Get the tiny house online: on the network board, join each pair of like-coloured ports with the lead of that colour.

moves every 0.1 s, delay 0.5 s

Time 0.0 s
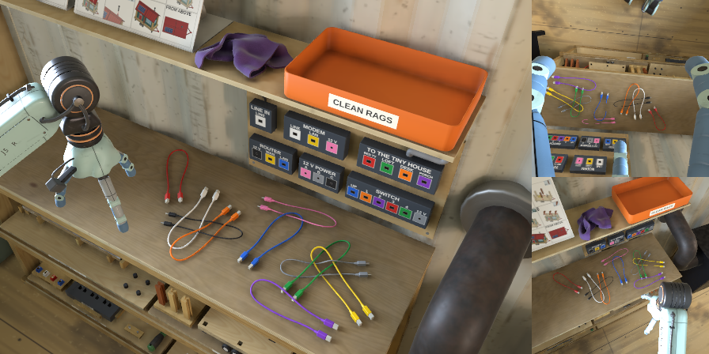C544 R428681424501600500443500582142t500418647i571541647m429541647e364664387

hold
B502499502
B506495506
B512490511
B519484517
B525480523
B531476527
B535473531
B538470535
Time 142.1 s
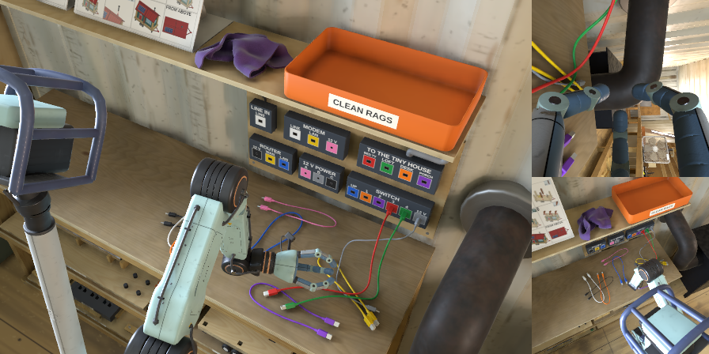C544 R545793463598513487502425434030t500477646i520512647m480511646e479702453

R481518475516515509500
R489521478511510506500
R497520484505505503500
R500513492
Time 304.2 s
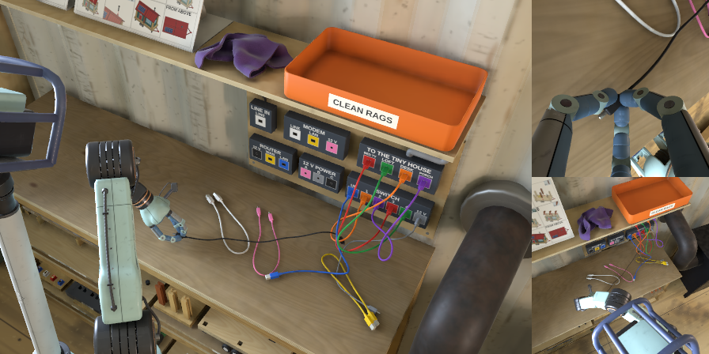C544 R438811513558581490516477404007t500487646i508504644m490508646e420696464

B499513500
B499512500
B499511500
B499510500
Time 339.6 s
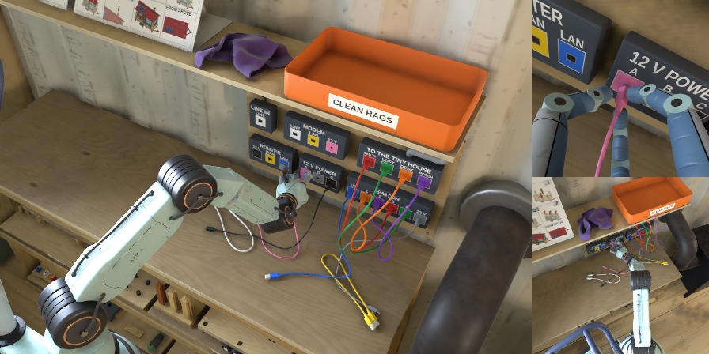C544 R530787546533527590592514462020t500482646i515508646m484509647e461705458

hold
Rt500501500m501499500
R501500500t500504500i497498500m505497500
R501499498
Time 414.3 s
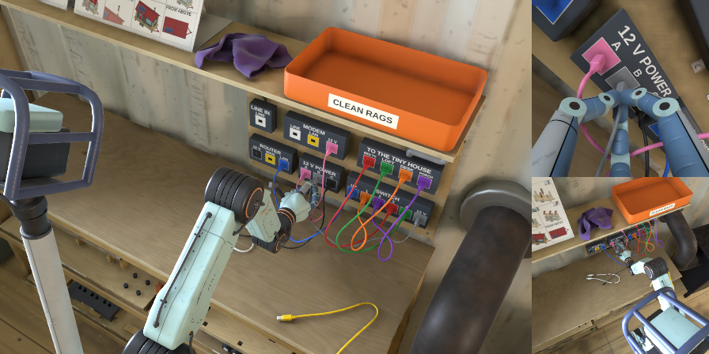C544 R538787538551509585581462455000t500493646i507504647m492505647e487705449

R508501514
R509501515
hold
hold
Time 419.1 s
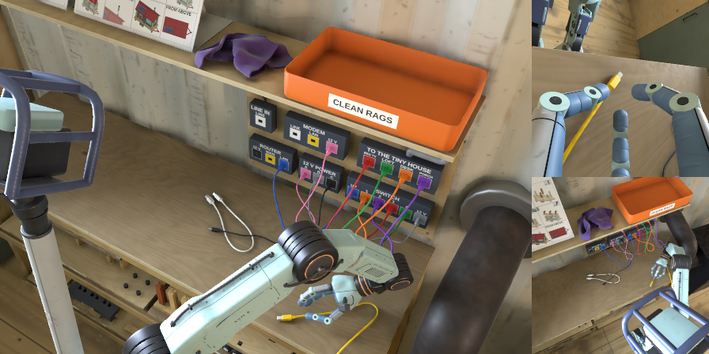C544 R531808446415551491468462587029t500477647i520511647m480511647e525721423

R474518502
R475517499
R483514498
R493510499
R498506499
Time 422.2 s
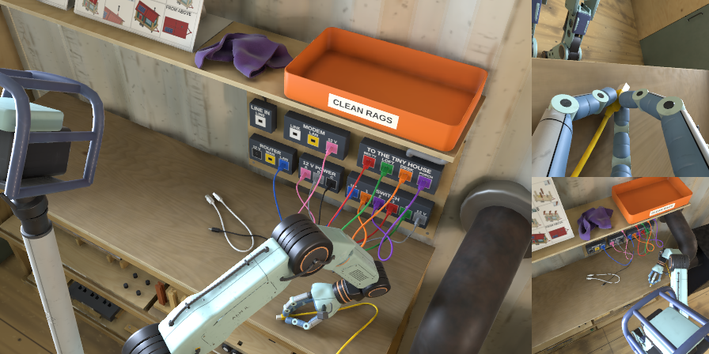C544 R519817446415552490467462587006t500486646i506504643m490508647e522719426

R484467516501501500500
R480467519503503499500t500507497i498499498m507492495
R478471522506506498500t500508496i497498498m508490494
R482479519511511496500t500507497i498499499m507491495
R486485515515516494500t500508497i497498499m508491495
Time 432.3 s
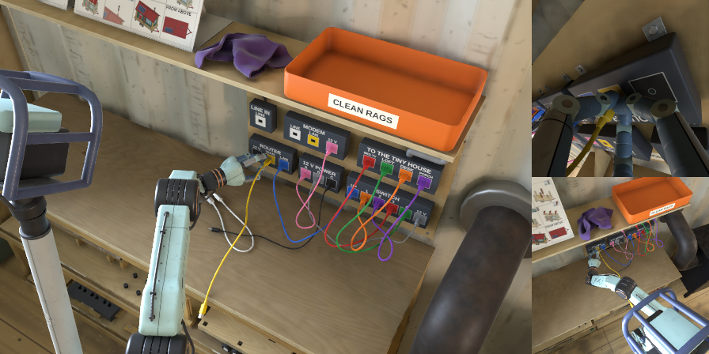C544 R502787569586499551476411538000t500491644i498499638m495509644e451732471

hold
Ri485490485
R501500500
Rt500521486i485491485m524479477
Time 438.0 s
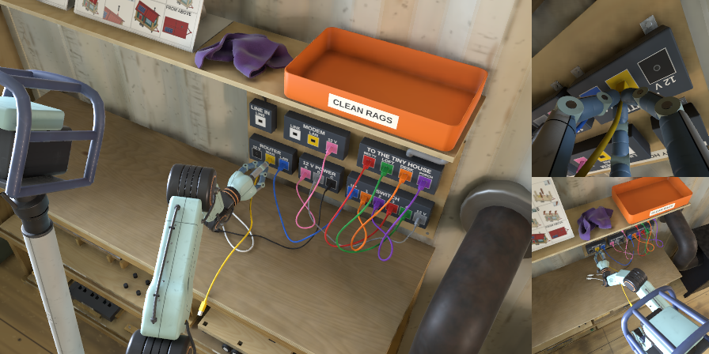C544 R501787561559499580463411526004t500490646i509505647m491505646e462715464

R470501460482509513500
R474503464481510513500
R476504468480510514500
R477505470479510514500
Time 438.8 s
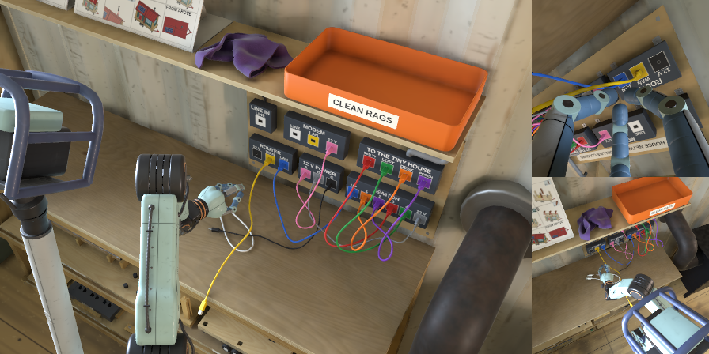C544 R481788533566530569483416552009t500488647i511507647m489506647e449693450

R477511469480509514500
R476513467480509514500
R477515468483508512500
R481517471487506510500
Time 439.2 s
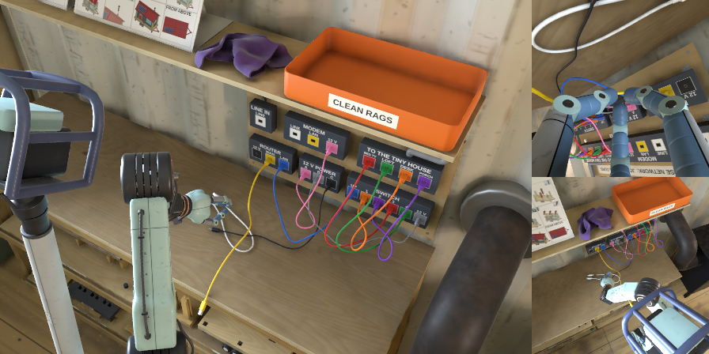C544 R472791519565560547507435575009t500488647i511507647m489506647e445684441

R488519478492504506500
R495518485
R498511492
Ri500499500
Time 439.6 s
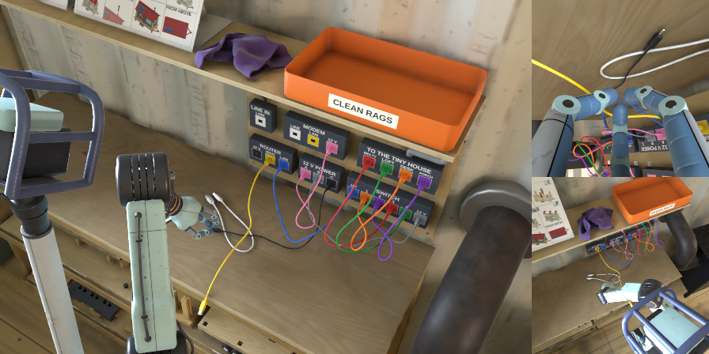C544 R462797504554582518528462588009t500488647i511507647m489506647e444682437

hold
hold
hold
hold
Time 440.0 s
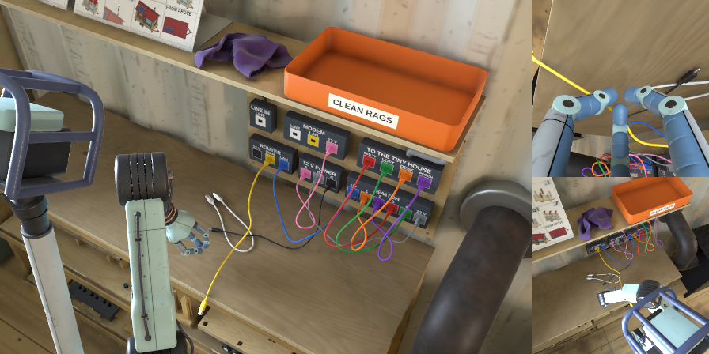C544 R456805494548588505536476590009t500488647i511507647m489506647e443683439

R500500501
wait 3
R505514500
R509527500
R508530501
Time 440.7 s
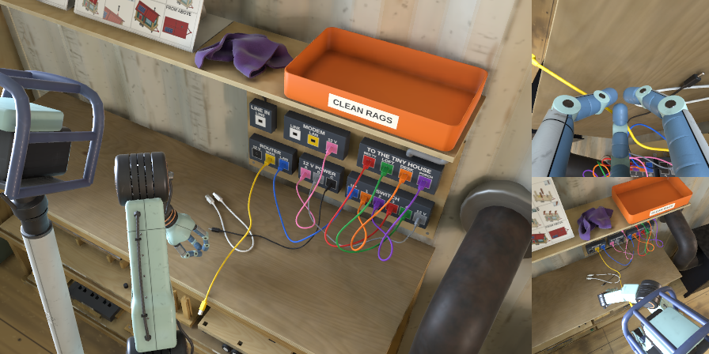C544 R456805493547588504536476590009t500488647i511506647m489506647e443683439

R506525501
R503515500
hold
hold
hold
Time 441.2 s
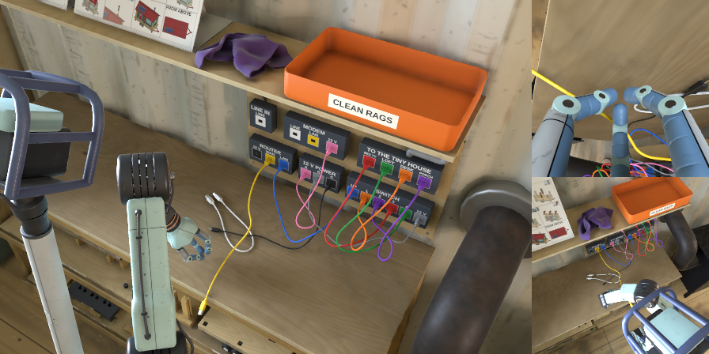C544 R458811494547588504536476590009t500488647i511506647m489506647e443686443

R500501500
Rt500499500
R504501498i500501500
R510501496t500498501
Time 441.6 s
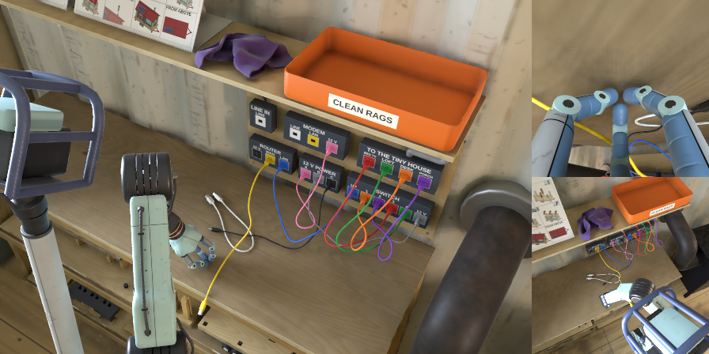C544 R459818494547588504536476590008t500488646i511506647m489506647e443690447

R518500494
R524500492
R528501490t500498501
R533501489
R535500489t500497501
R536500489i500499500
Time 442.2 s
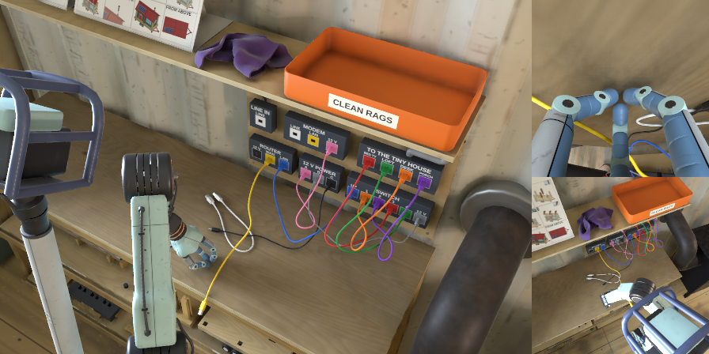C544 R461818493547588504536476590008t500489646i510506646m489506647e444690447

R528501492
R513501496500500500500t500498501m501500500
hold
hold
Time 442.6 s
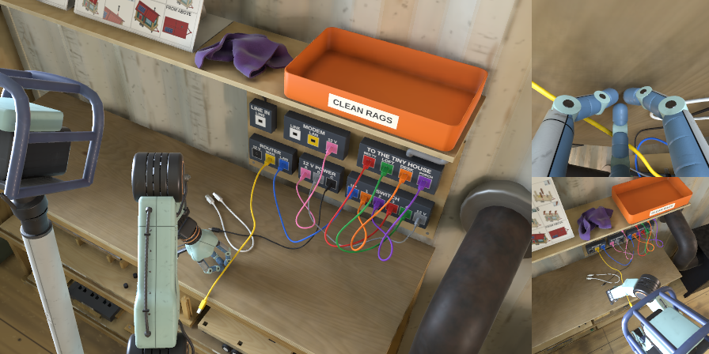C544 R473818489547588504536476590008t500489646i510507647m489506647e451688445

Rt500497502
R502501500
R514501496
R527501491m499500500
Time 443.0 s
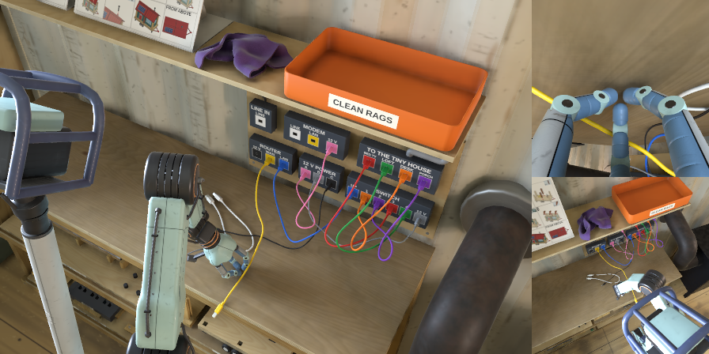C544 R484818486547588504536476590009t500488646i511506646m489506647e457686443

R534501489m499500500
R534501491
R521501495
R508501498t500496502
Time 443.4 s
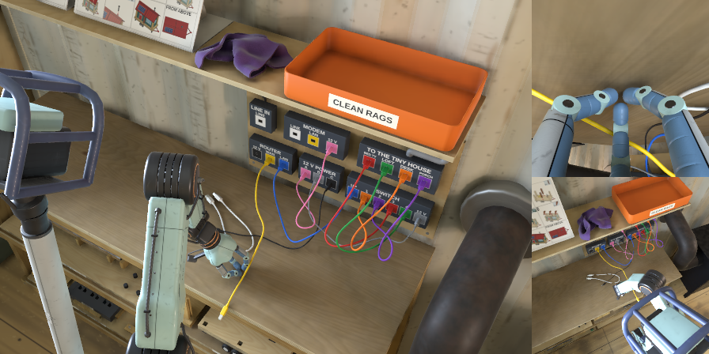C544 R484818485547588504536476590008t500488646i511506646m490506647e457686443

hold
hold
hold
R507501499
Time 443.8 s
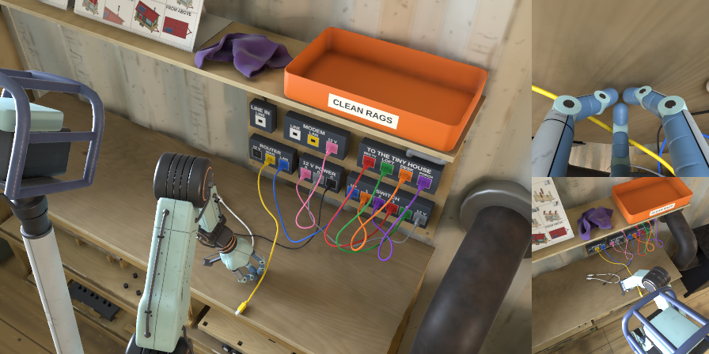C544 R497818482547588504536476590008t500488647i511506646m489506646e464686441

R521501495t500495501
R533501493501500500500
R537501492
R530500494
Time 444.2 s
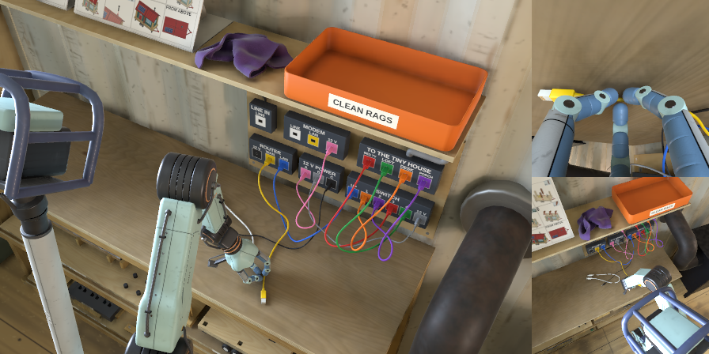C544 R499818481547588504536476590008t500488647i511506646m489506647e465686440

R515500497t500497502
hold
R501501500
Rt500498501
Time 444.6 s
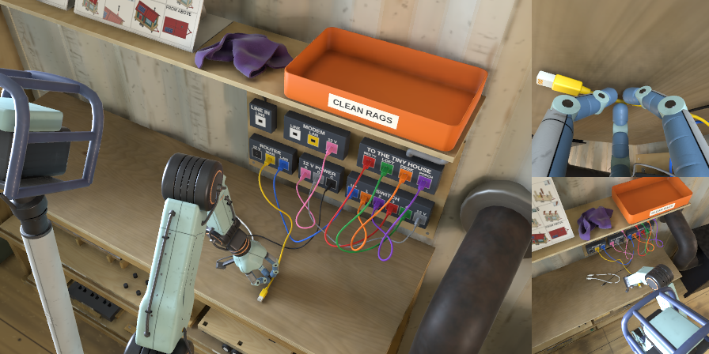C544 R507818479547588505536476590009t500487646i511506646m489506647e469685439

R501496498500501500500t500487501i509505500m491505500
R502486493501503499500t500486500
R504480487503508498500t500492499m493504500
R507482482505517498500t500500499
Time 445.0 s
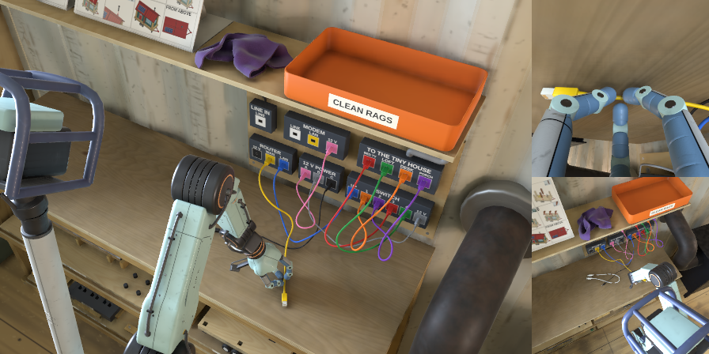C544 R515818477547588505536476590010t500486647i511506646m489506647e473686437

R509487480506524497500t500503499
R509492481506526496500
R509494482507526495500
R509496483507526495500t500501500
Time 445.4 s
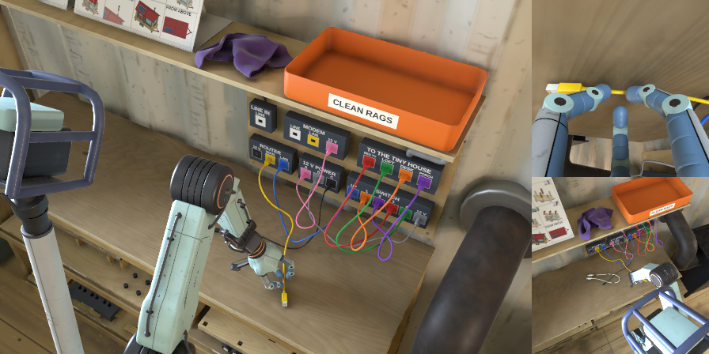C544 R516815476548588504538475589024t500476648i516509646m484509646e473684435

R509497484506526495500
R509498485506525494500
R509499486506525494500
R508499486507525493500
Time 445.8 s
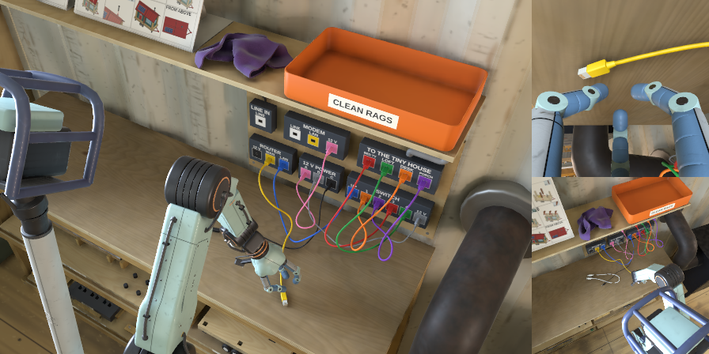C544 R519809467552586496562466570029t500477646i519511647m481511646e472680430

R508499486507525493500
R507499486506525492500
R507499487506524492500
R508499488506524491500
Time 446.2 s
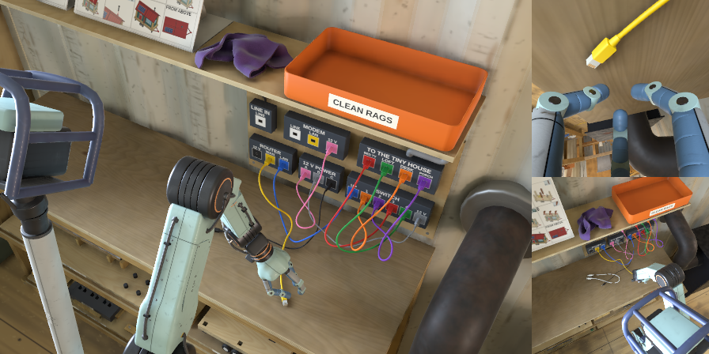C544 R523808460554583484580454538028t500478646i519511647m481511647e473680430

R508499487506524491500
R508500487506524490500
R508500487506524489500
R507500488505524489500
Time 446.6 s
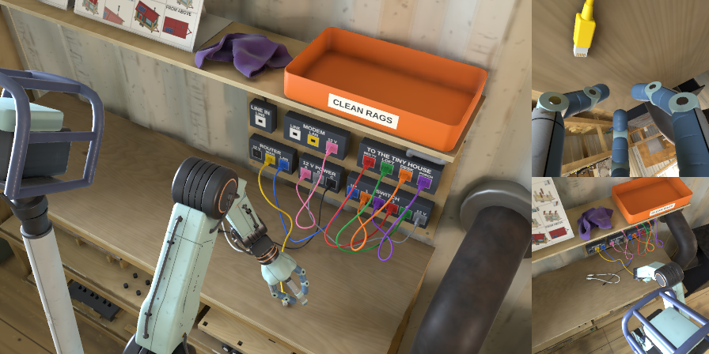C544 R527807453554579472583444500028t500478646i519511647m481511647e475682432

R507500488505524489500
R508500488505523489500
R508500488505523488500
R508501487504523487500
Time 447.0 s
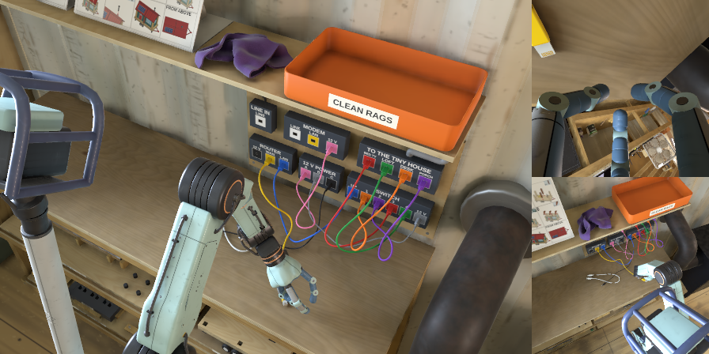C544 R530807447552575460568435466028t500478646i519511647m481511647e478685434

R508501487504523487500
R508501488504523487500
R509500487503523486500
R508501487503523486500
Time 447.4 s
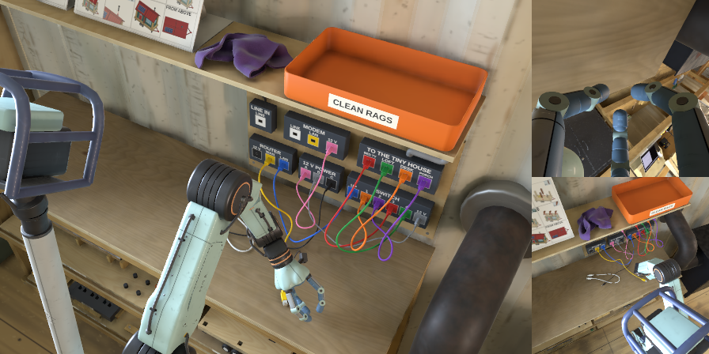C544 R533806441547571448539430440028t500478646i519511647m481511647e482688436

R508501486503523486500
R509501486502523486500
R510500486501522486500
R510500485501522486500
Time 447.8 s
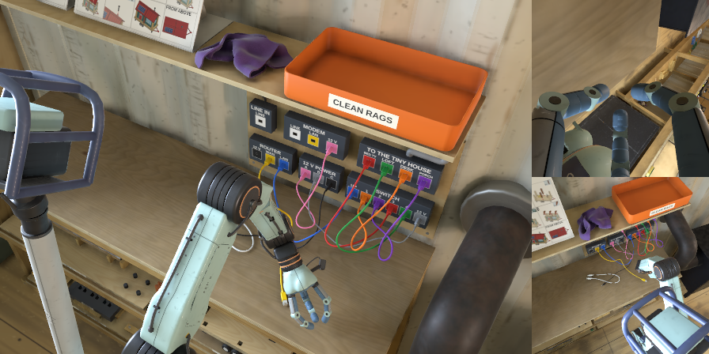C544 R537807435540567437502431428028t500478646i519511647m481511647e486691437

R510501484501522485500
R510501484500522485500
R511501482499522485500
R512501480499522486500
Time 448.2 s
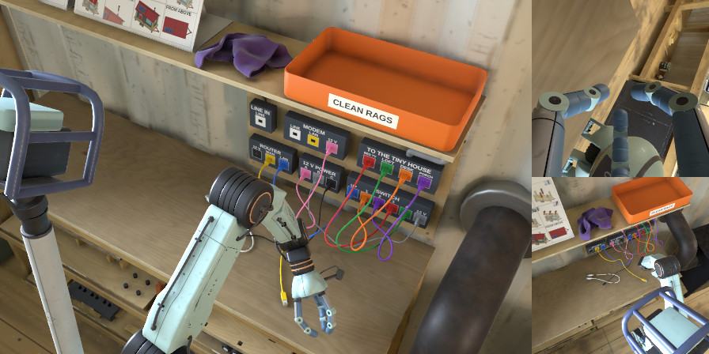C544 R540807429529562427462438432028t500478646i519511647m481511647e492696438

R513502479499519488500
R514502478499511493500
R511501481499504497500
R505500490
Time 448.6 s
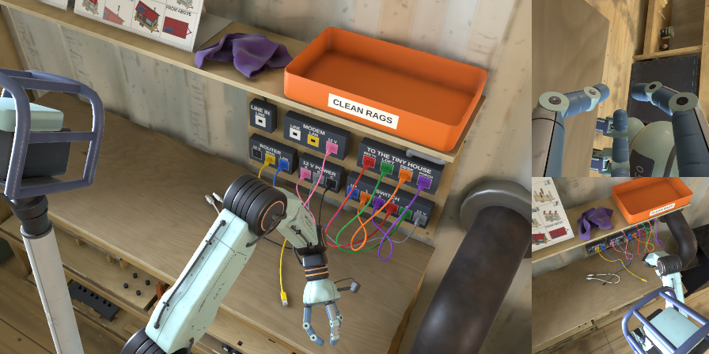C544 R544807422516558420429451450028t500478646i519511647m481511647e499700436

hold
hold
hold
B500501500
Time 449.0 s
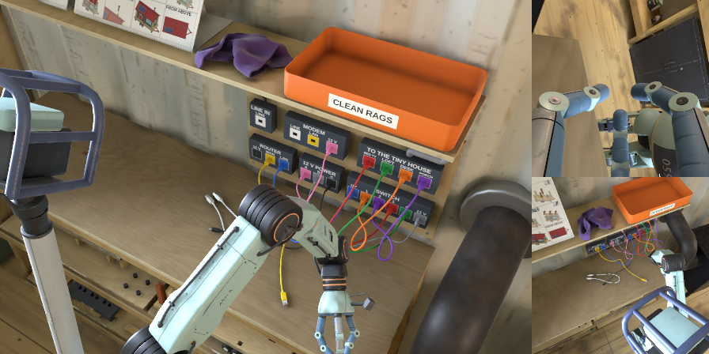C544 R550808412504555417411464472028t500478646i519511647m481511647e507704433

B500504500
B500509500
B500514500
B500518500
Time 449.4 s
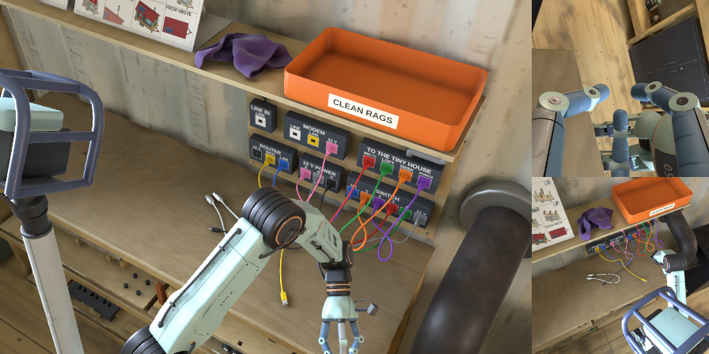C544 R551808410504555417410465473028t500478646i519511647m481511647e508704432

B500523500
B499527500
B499529499
B500532499
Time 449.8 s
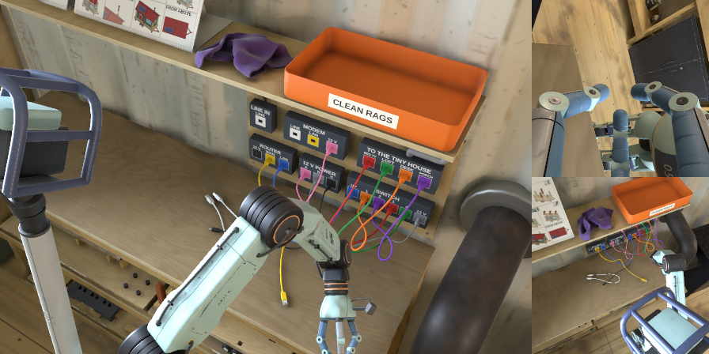C544 R549808411504555417411465472028t500478646i519511647m481511647e506704433

B500534500
B499536500
B499536500
B500537500
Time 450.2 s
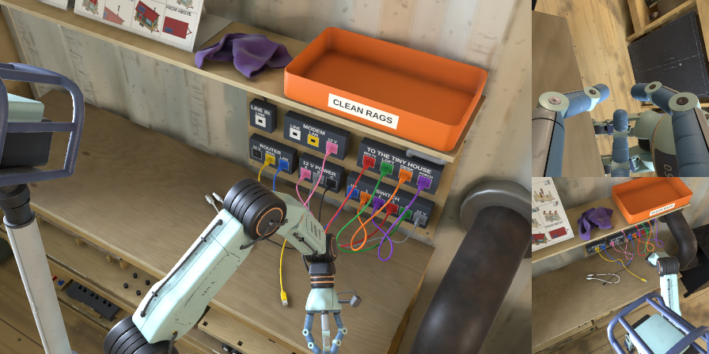C544 R540808417504555417411465473028t500478646i519511647m481511647e498704438

B500536500
B499535499
B499533499
B500531500
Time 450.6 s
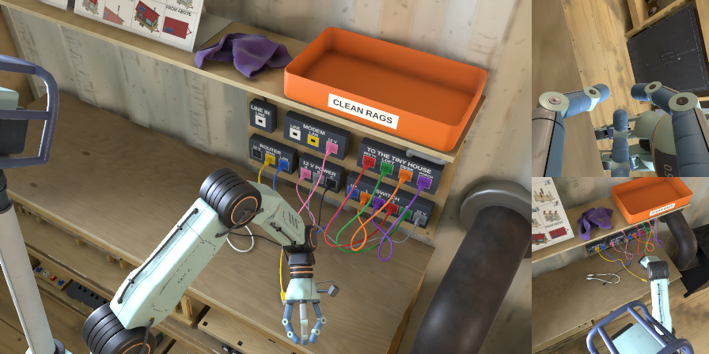C544 R527808424504555416411465473028t500478646i519511647m481511647e485704445

B500528500
B500524500
B500520500
B499516500
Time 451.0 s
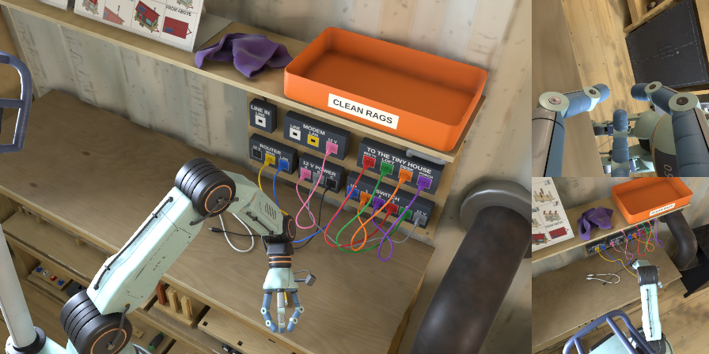C544 R513808432504555416410465473028t500478646i519511647m481511647e471704453

R501500500 B499511500
B500506500
hold
hold
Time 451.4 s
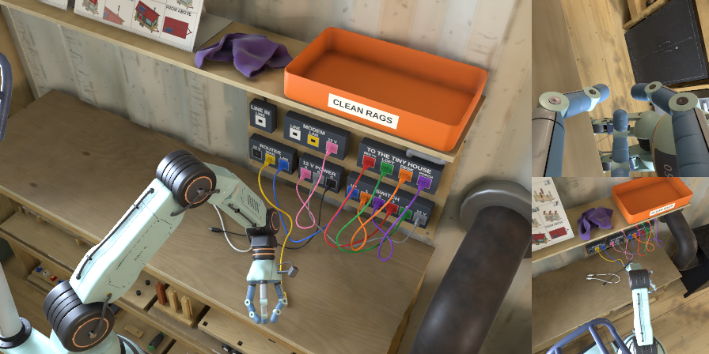C544 R503808438504555416410465473028t500478646i519511647m481511647e461703459

hold
hold
hold
hold
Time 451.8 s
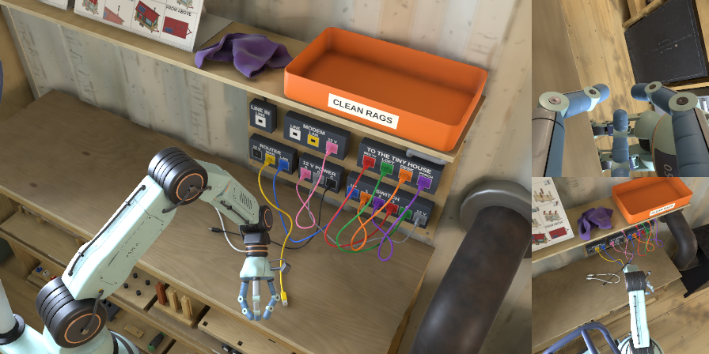C544 R499807440504555416410465473028t500478646i519511647m481511647e456704462

R501491505
R503481512501500500500
R508478521502500500500
R513480529503500500500
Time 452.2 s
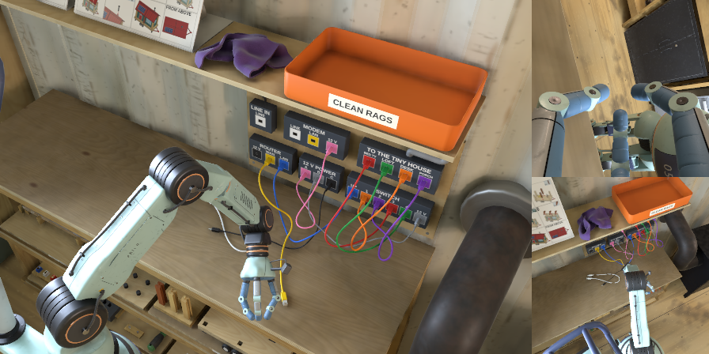C544 R500807440504555417410465473028t500478646i519511647m481511647e456704462

R519485536504500500500
R523490540504499500500
R524497540504499500500
R523504537504499500500
